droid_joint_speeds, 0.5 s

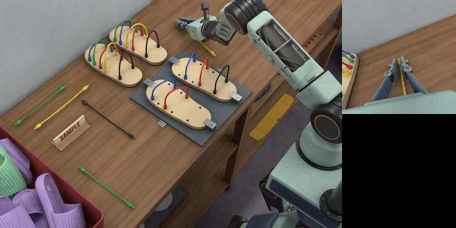R joints 10 69 -23 85 -18 -39 -149, 759 -297 21, 86 -24 -46, -26 -97 2, 10. Torso joints 353. Base. Camera -46 761 1191, 38 -46 -80, -77 -63 0

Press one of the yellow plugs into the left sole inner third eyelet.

[-0.10, -0.51, -0.03, 0.48, -0.10, 0.03, -0.01, 1.00, -0.001, 0.000, 0.000, 0.000]
